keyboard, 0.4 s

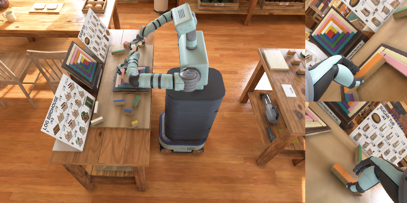R -167 1193 1455, 0 100 0, -99 0 12, 34, tips 13 16 105, 18 62 105, 4 62 105. L -236 1167 1144, 0 100 0, 100 0 -2, 14, tips 12 -26 105, 17 -52 106, 3 -53 105. Base. Camera 2048, -1 80 60, 100 1 0

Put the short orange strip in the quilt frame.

R> a1 f18 s1 x15 thumb 0 7 0 index 0 -5 0 middle 0 -8 0 L> a1 f17 s6 i4 j1 x14
